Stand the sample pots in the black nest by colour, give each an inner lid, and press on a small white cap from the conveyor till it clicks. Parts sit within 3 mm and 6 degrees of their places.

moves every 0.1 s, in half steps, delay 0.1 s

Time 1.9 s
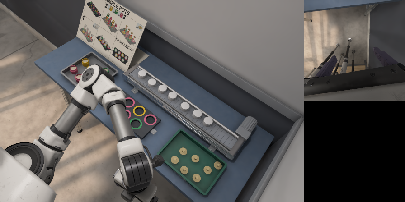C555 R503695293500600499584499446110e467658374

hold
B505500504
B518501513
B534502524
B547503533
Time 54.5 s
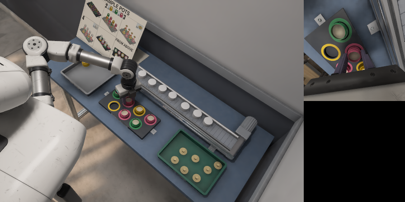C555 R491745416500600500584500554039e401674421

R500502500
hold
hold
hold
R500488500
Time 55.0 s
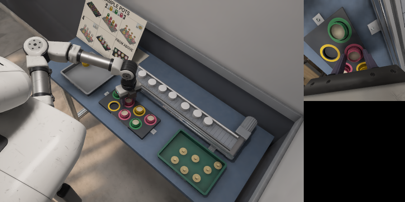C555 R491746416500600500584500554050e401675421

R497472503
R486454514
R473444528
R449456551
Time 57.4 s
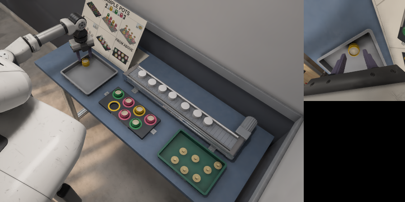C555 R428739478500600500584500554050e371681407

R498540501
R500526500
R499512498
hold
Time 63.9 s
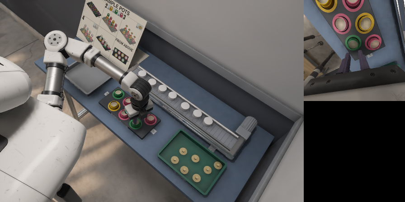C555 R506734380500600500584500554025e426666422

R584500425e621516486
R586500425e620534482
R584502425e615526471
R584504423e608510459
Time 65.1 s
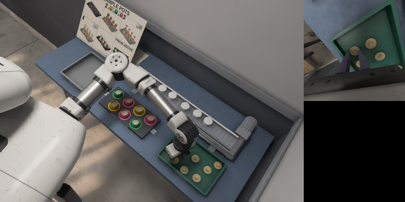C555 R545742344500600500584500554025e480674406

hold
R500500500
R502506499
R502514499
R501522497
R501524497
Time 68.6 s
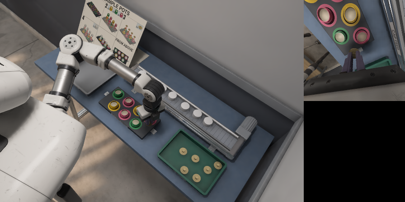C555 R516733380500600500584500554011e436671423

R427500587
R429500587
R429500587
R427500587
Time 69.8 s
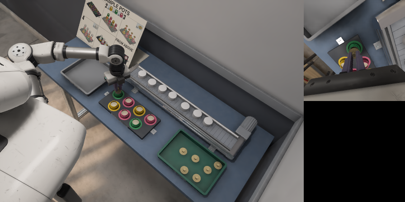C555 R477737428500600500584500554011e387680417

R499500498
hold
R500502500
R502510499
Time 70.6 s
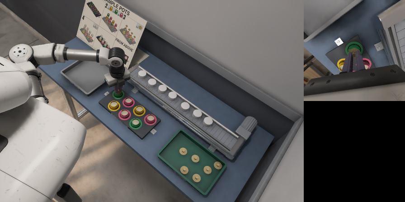C555 R477741428500600500584500554011e387682417

hold
hold
hold
hold
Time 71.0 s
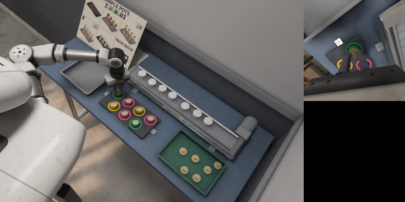C555 R477742428500600500584500554024e387682417

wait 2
R500488500
R503476497
R520468481
R541466462
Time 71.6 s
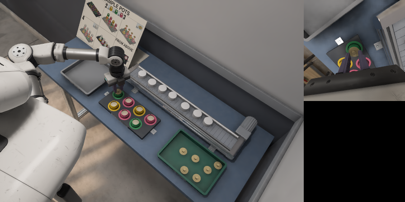C555 R477739428500600500584500554024e387681417

R559476444
R572488432
R578496426
R580498425
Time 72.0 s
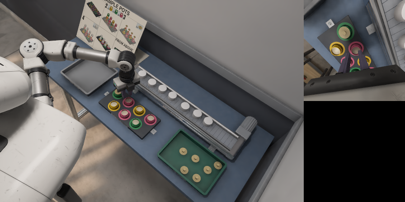C555 R491734415500600500584500554024e398677421

R580500425500500500500
R581502427
R581500427
R580500425
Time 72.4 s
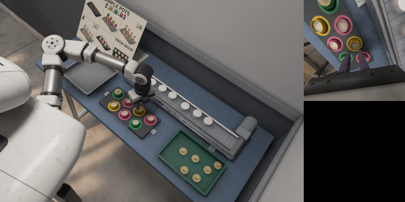C555 R508734399500600500584500554024e418674424

R580500425
R580500425e606502490
R580500425
R580500425
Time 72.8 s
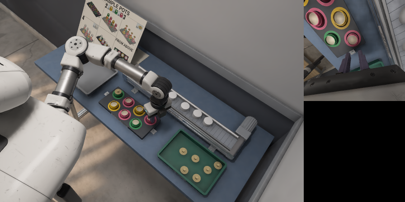C555 R523734385500600500584500554024e441672423

R581500427
R581502427
R581504427
R577508428
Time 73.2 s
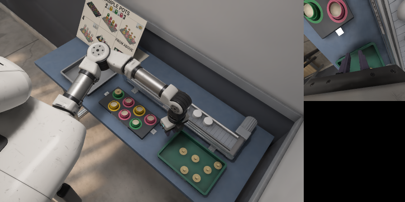C555 R542734367500600500584500554024e463672417

R567520436
R555532448
R531536470
R513528488
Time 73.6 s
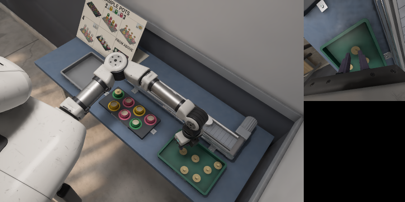C555 R555739354500600500584500554024e480675407

R504516499
R500506500500500500500
hold
hold
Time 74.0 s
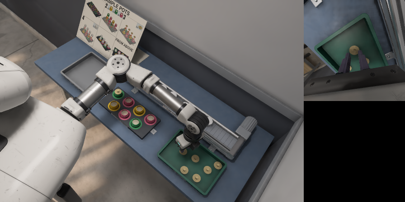C555 R556742354500600500584500554024e482677406

R500516500
R502530499
R499532498
R500522500
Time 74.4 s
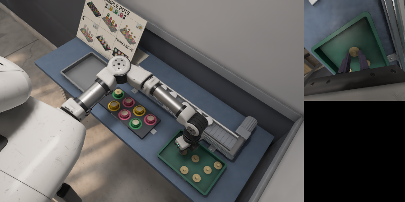C555 R556746354500600500584500554024e482679406

hold
R500504500
hold
R500500500500500500476
hold
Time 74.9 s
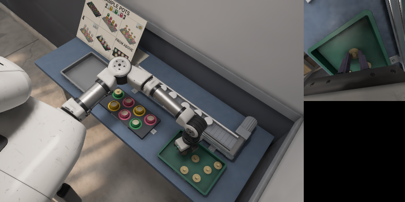C555 R556748354500600500584500554024e483680406

hold
hold
hold
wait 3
R500488500
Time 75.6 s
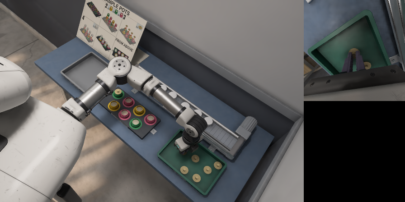C555 R556748354500600500584500554011e483680406

R498472501
R492446507
R478430515
R449440535
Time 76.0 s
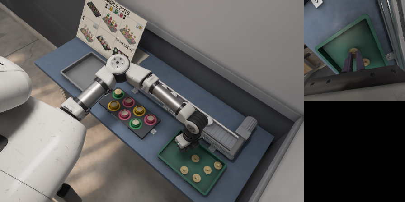C555 R555740355500600500584500554011e481677407

R423464555
R407484563
R403494565
R403500565
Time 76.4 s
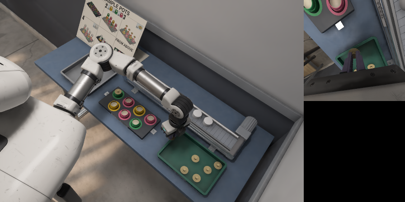C555 R538733366501600500584500554011e466671415

R403500565
R403500565
R403500565500500500500
R403500565
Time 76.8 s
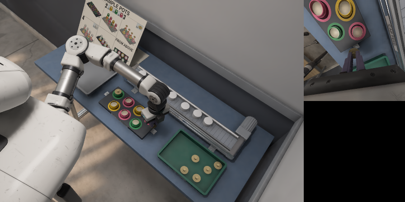C555 R518733379500600500584500554011e442671423

R403500565
R403500565
R404500567
R406502566
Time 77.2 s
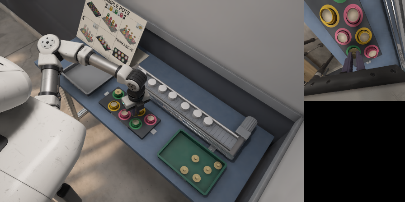C555 R500733392501600500584499554011e415673424

R407504563e387524470
R413508556e399530467
R425514549e416524467
R451520535
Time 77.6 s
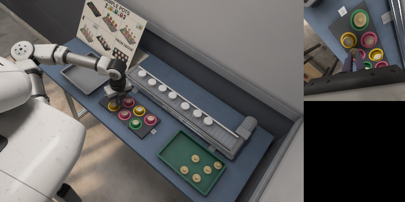C555 R478734406501600500584500554011e390678418

R476522516
R493516505
hold
R500500500
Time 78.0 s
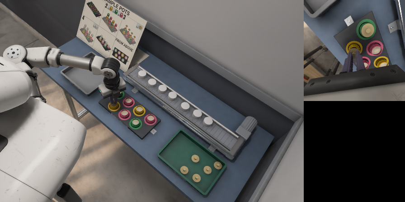C555 R473738410500600500584500554011e383681415

hold
R500500500
R499510498
R501518497
R501518497
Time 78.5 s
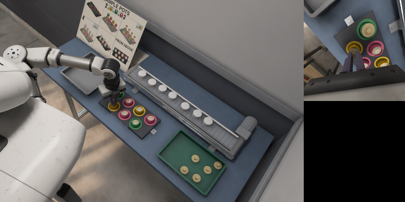C555 R473739409500600500584500554011e383681415

R502512499500500500514
R500506500
hold
hold
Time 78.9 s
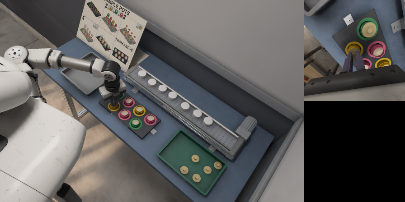C555 R473742409500600500584500554011e383682415

hold
hold
hold
hold
R500488500
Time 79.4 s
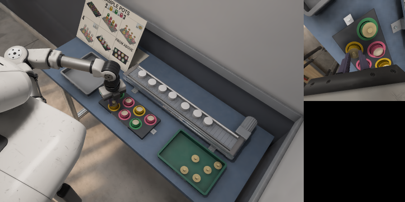C555 R473742409500600500584500554025e383682415

R503476497
R520468481
R545466461
R564476440
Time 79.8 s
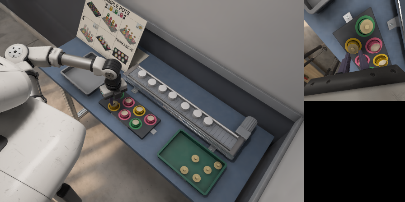C555 R476736406500600500584500554025e385680415

R577488428
R582498424
R582500424
R582500424
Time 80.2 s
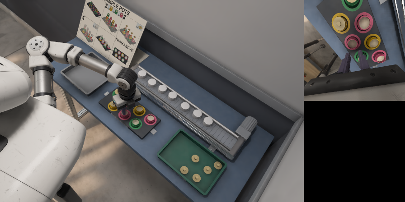C555 R493734391500600500584500554025e404675422

R584500423
R584500423
R584500423
R582500424
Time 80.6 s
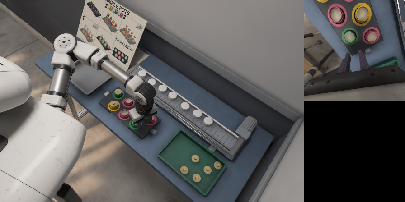C555 R510734375500600500584500554025e431671424

R582500424
R584500423
R584502423
R584500423
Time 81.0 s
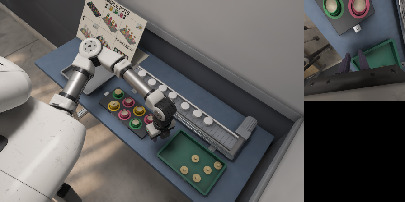C555 R528734359500600500584500554025e456669418

R582500424
R582502424
R580508425500500500500
R573520434
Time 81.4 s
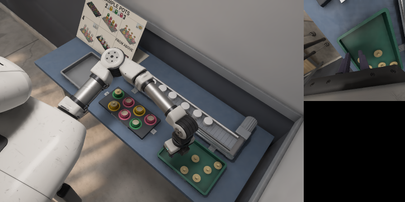C555 R545734342500600500584500554025e478669407

R558532447
R535536469
R514530488
R504516499
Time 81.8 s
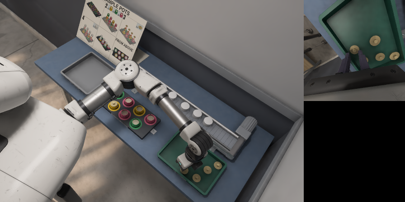C555 R556740333499600500584501554025e491673396

R500506500
hold
hold
R500516500
R499532498
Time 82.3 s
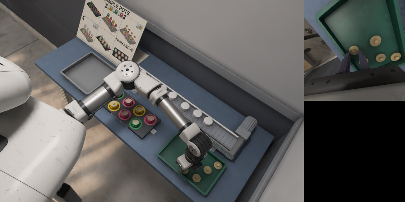C555 R556742333500600500584500554025e492674396

R499532498
R500522500
R499512498
hold
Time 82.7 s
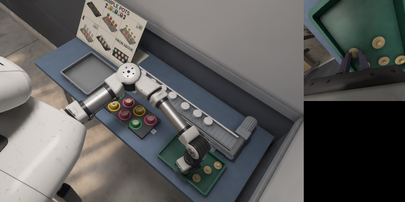C555 R556747333500600500584500554025e492677396

R500500500
R501500502500500500476
hold
R500500500
hold
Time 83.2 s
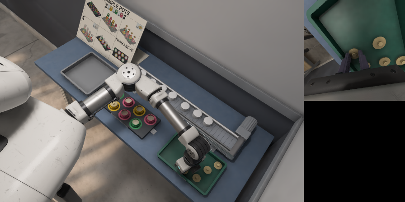C555 R556748332500600500584500554025e492677396

hold
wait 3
R500488500
R499472503
R496450506
